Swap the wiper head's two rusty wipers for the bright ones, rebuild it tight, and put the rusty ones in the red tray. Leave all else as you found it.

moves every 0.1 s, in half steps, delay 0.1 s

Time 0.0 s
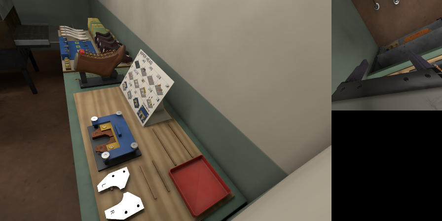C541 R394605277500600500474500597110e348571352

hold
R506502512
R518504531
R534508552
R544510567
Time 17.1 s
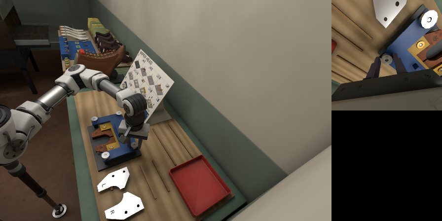C541 R483641348500600499402500520036e414598404

R500500500500620500500
R500500500500620500500e498498501
R502500499502614499464e499488498
R500500500502576499500
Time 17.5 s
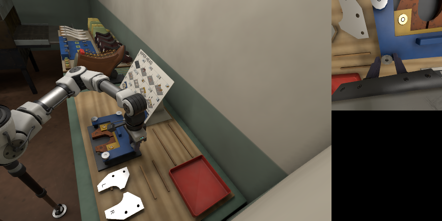C541 R483641348500600499451501587036e414598404

R500502500500534500500
hold
R500500500500502500500
hold
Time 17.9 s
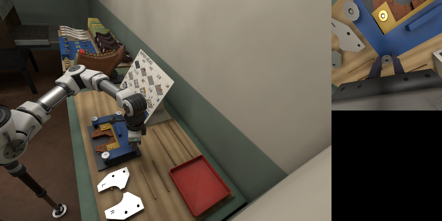C541 R483641348500600500484500599029e414598404

hold
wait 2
R500500500500450500500
R500500500500402500500
R500500500498378501500
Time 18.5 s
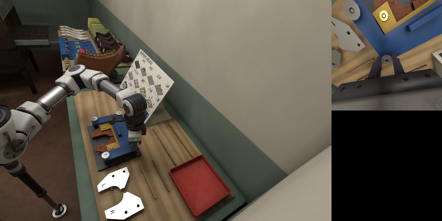C541 R483641348500600500473500596029e413597404

R500500500498376501500
R500500500500376500500
R500500500500376500500e486454491
R500500500500374500500
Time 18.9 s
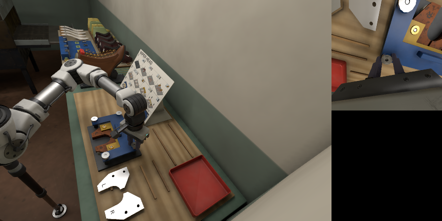C541 R483641348500600500409500542029e412590403

R501500502500374500500e489464492
R501500502500376500500e496492500
R500500500500376500500e496498502
R500500500499374498500e499506503
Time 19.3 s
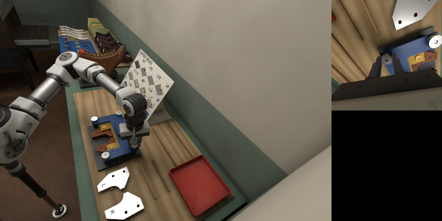C541 R483641348500600500410500457029e410583401

R500500500500374500500e498500501
R500500500498376501500e499506503
R498500501500376500500e495490498
R500500500500376500500e499504503
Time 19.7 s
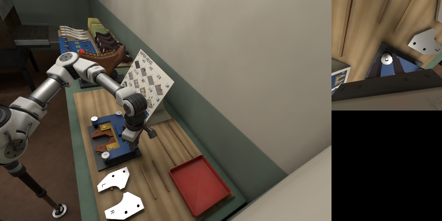C541 R484641348500600500476500403029e410583401

R500500500498374501500e498498501
R500500500498374501500e500510504
R500500500499376498500
R500500500499376498500e498504501
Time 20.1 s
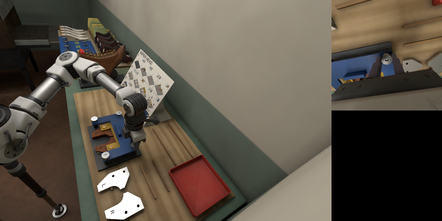C541 R484641348500600500559500419029e410583401

R500500500497374499500e496502502
R500500500497374499500e500512504
R500500500497384499510e498502501
R500500500500422500507
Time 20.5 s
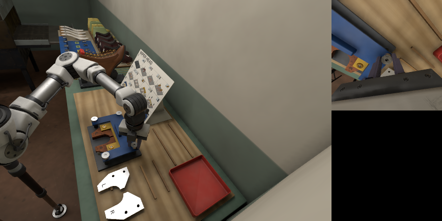C541 R483641348500600500600500494029e410583401

R500500500500472500500
R500500500500538500500
R500500500499590498500e505542513
R500500500500618500500
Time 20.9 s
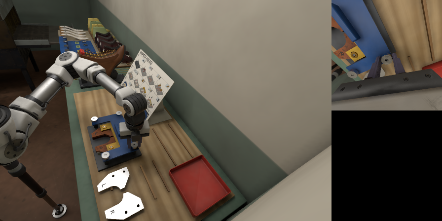C541 R483641348500600500598500518036e410583401

R500500500500622500500
R502500499502622499500
R501500497502622499500
R499500498502622499500e512542505
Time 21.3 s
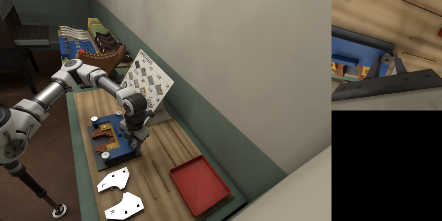C541 R483641348500600499585500448036e412592403

R500500500500622500500
R500500500500622500500e499508503
R500500500500620500500
R500500500502620499500e500500500
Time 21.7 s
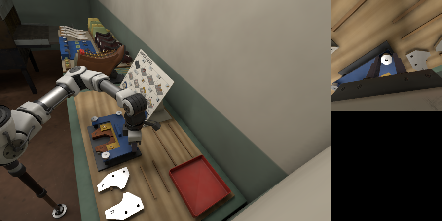C541 R484641348500600499516499401036e414598404

R500502500500622500500e497494499
R501500502500622500500
R500498500500622500500e502502499
R500500500500622500500e496496502
